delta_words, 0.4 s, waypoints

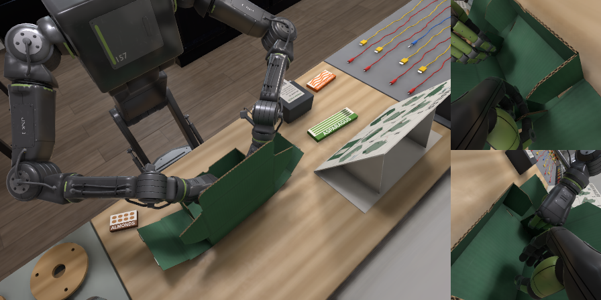R -108 729 347, 23 96 -16, 78 -8 62, 22, tips 14 28 125, 21 64 126, 4 64 125, -12 65 122, -28 67 109. L 39 767 438, 37 92 -14, 74 -20 65, 0, tips 18 -35 106, 20 -50 106, 7 -45 63, -10 -43 56, -22 -42 51. Base. Camera 807, -8 81 58, 99 10 0

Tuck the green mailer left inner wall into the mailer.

R left 37 up 21 near 25 tipnear 16 cw 2 tipright 6 close 1t501501500i500500500m500500500r500500500l500500500 L right 1 down 6 away 2 tipaway 0 open 1t501487493i501509496m500500500r500500500l500500500 B500500500
